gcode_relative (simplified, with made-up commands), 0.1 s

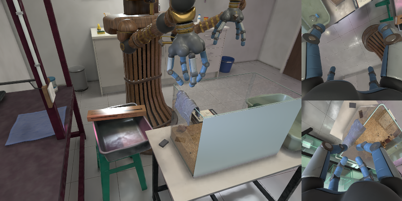R 859 -381 1143, 13 12 -98, 44 88 16, 45, tips 0 -32 179, 33 0 179, 0 32 179, -32 0 179. L 606 184 1170, 0 0 -100, 0 -100 0, 195, tips 0 110 179, 110 0 179, 0 -110 179, -110 0 179. Camera 1320 -870 1450, -71 47 -52, 56 83 -1

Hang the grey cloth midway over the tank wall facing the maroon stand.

T1 G91 G1 X-6.5 Y-19.7 Z3.8 A0.0 B0.0 C0.0 S45.2
T2 G91 G1 X0.3 Y-0.8 Z0.0
